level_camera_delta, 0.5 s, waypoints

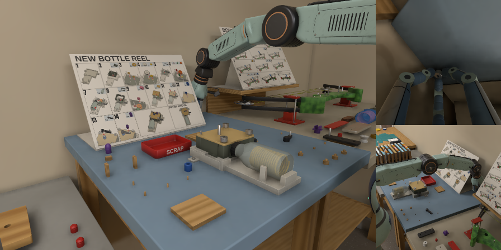R 5 222 1038, -30 92 26, -38 14 -91, 17, tips 0 -16 147, 14 8 147, -14 8 147. Base. Camera 243, 0 26 97, 100 1 0

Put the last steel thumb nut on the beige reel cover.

R506500496498501497499t500500500i500500500m500500500 B500501500
